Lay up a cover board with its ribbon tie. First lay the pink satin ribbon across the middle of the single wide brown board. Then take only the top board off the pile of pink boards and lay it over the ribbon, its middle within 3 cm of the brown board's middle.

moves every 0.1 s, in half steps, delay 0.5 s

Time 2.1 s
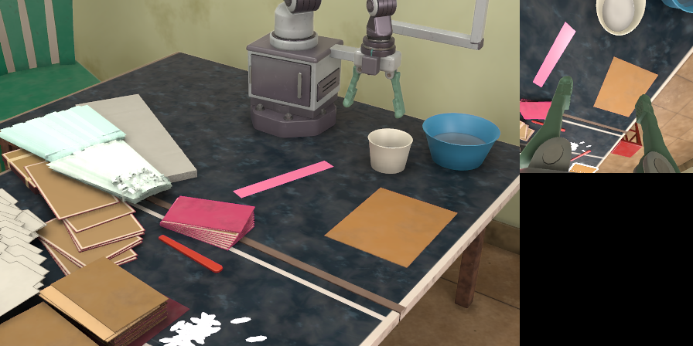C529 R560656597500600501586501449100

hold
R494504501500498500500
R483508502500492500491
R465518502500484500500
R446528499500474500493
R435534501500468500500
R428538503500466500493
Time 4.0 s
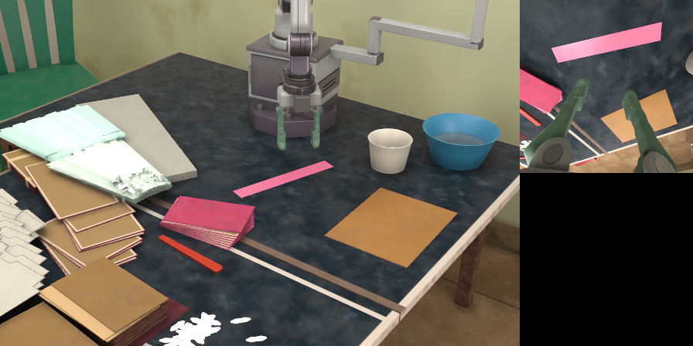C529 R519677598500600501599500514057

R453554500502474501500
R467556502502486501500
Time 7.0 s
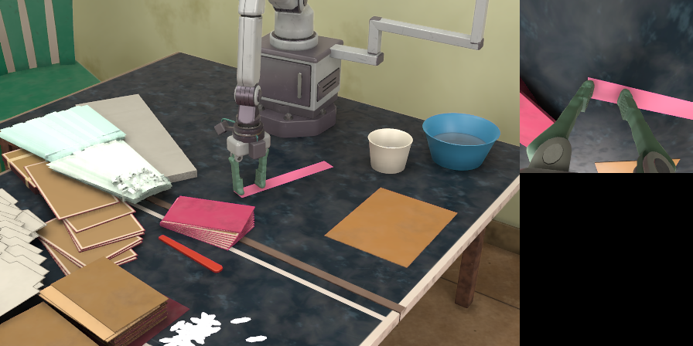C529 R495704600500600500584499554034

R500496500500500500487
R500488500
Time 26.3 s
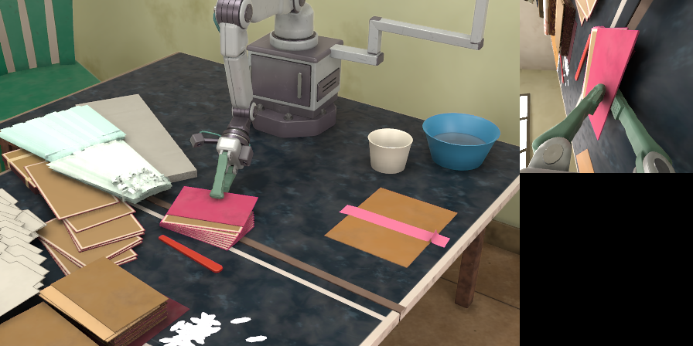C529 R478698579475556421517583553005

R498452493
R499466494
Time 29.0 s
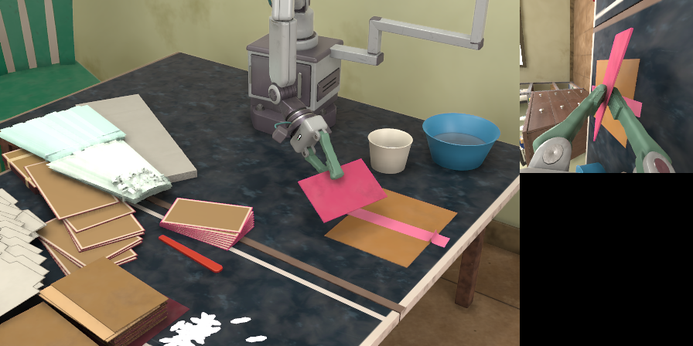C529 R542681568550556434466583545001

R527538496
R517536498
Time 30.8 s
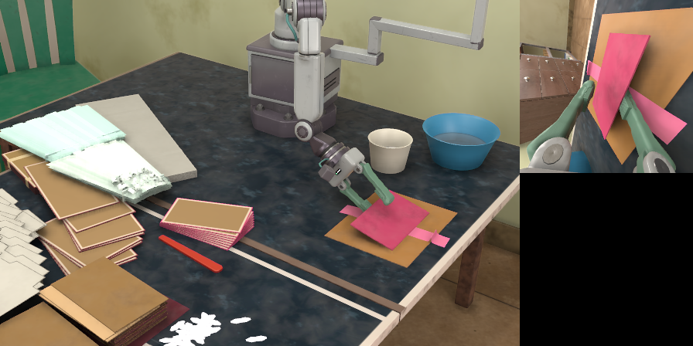C529 R564697566565558451454582535043

R505498494513502519500
R498498499508500512500
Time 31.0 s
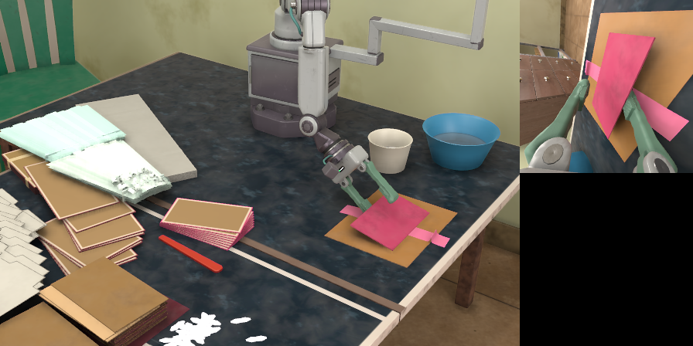C529 R565696566562564454449577538062

R489496507503500505500
R483492512
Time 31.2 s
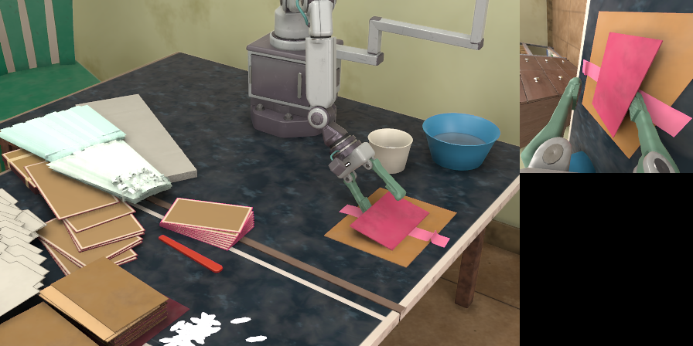C529 R566695565556572459443570543085

R480478515498500499500
R479460516497500495500
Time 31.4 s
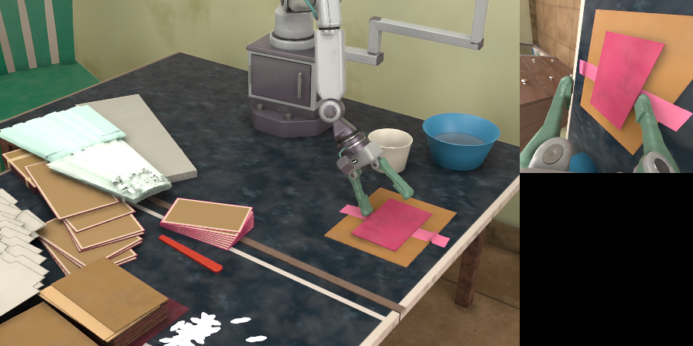C529 R567694564550579463437562547100

R478438518495500493500
R478422518495500493500
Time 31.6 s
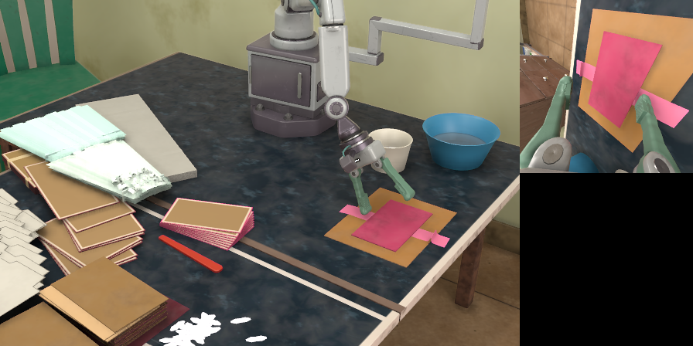C529 R566694565547581465435558549100

R479422516495500493500
R481432513497498495500
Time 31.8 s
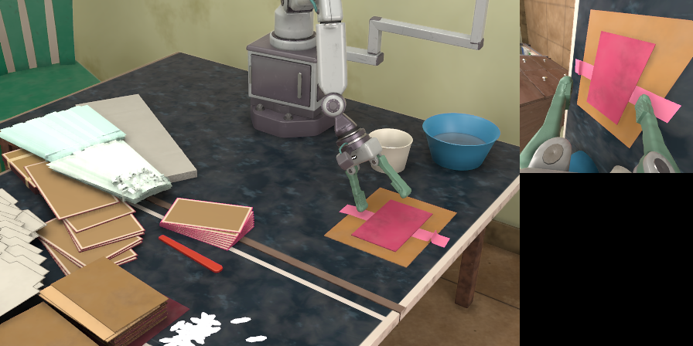C529 R564693566547581465435558549100

R487450510498498496500
R493470505498500496500
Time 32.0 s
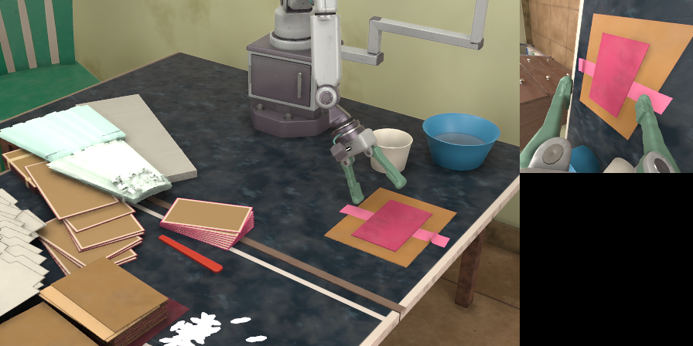C529 R562687568548580464437561548100

R497488503
R499496502500500500500
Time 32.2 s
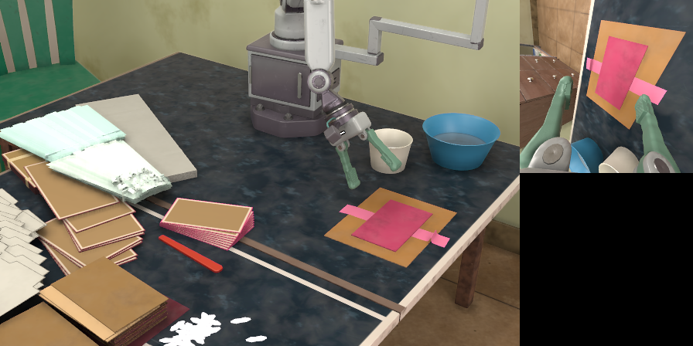C529 R559678570550578462438563547100

R500500500
hold
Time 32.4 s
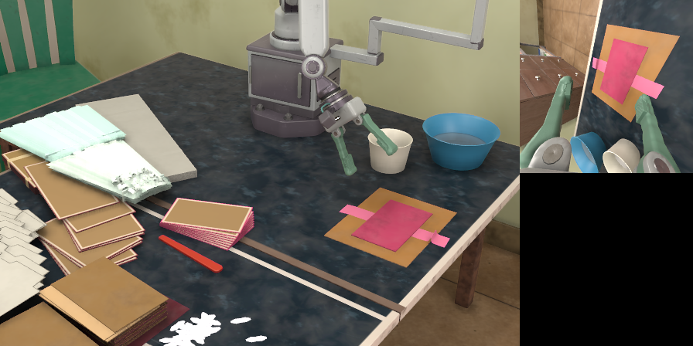C529 R558671571552576461439565545100

hold
hold
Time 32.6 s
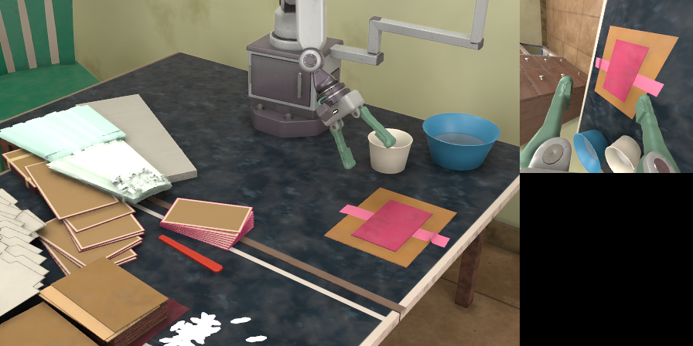C529 R557669572553575460440566545100

hold
hold
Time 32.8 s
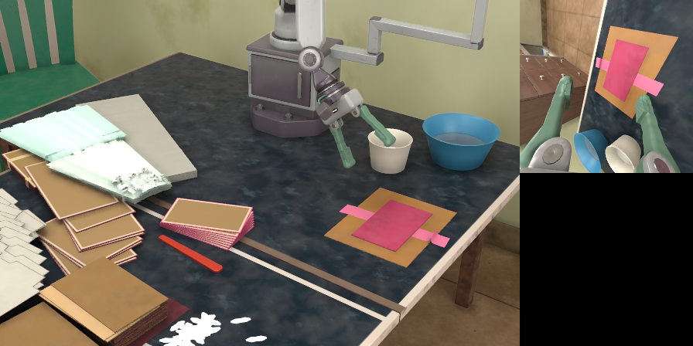C529 R557669572553575461440566545100

hold
hold
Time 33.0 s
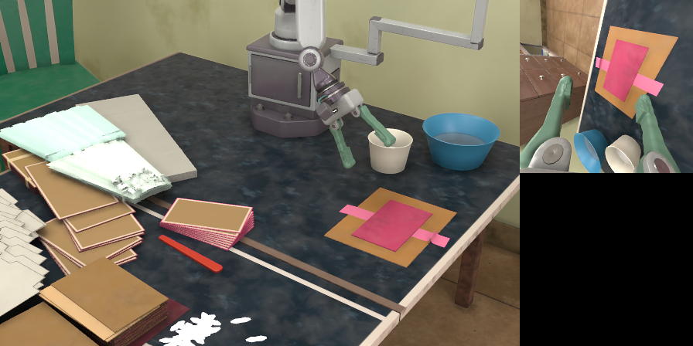C529 R557669572553575461440566545100

hold
hold
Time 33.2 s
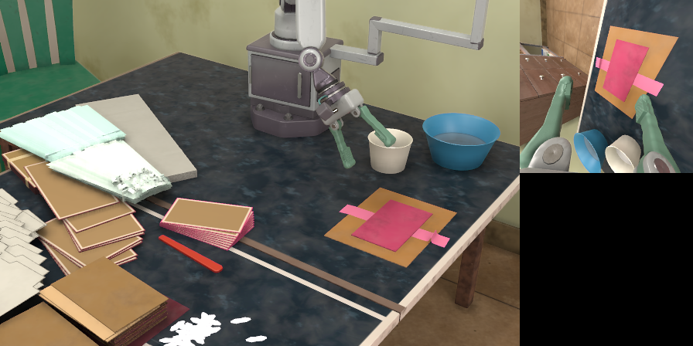C529 R557669572553575461440566545100

hold
hold
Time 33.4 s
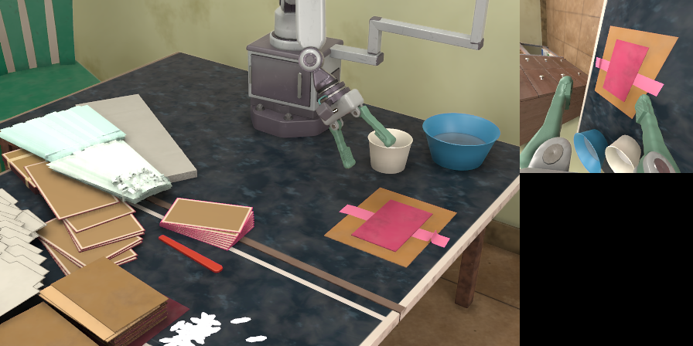C529 R557669572553575461440566545100

hold
hold
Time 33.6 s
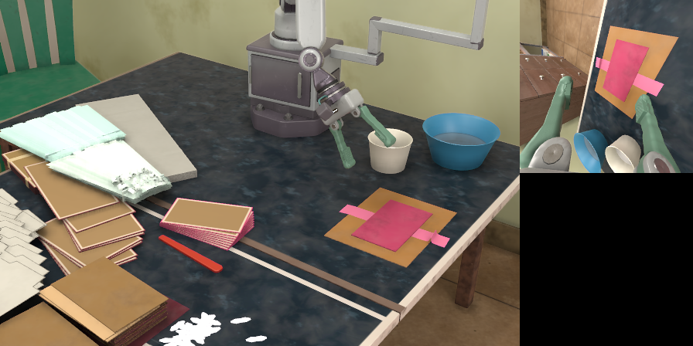C529 R557669572553575461440566545100

done
